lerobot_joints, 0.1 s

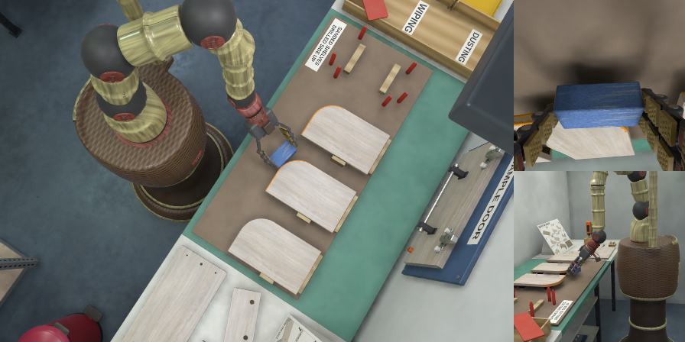R joints -40 12 50 118 56 -40 -1, 445 155 66, 62 -17 -77, 26 97 0, 89. Torso joints 252. Base. Camera 534 -158 1417, -9 16 -98, 87 49 0
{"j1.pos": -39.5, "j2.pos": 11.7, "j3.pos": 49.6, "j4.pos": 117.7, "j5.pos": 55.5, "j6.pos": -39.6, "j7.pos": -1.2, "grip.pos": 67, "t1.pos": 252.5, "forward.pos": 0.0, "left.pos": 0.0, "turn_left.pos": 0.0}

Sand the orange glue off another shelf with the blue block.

{"j1.pos": -30.7, "j2.pos": 6.3, "j3.pos": 55.3, "j4.pos": 120.4, "j5.pos": 38.4, "j6.pos": -41.7, "j7.pos": 2.4, "grip.pos": 57, "t1.pos": 252.6, "forward.pos": 0.1, "left.pos": 0.1, "turn_left.pos": 0.0}
